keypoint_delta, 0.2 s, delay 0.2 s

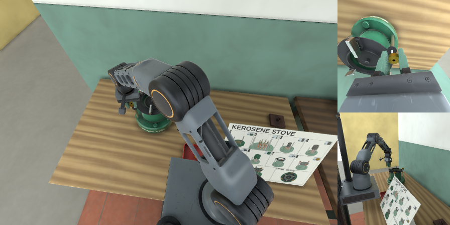R -177 602 419, 0 100 0, -99 0 -14, 23. Base. Head 9 58. Camera 820, 0 85 52, 100 0 0

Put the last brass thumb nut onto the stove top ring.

R505501511478501500525501499 B500500500
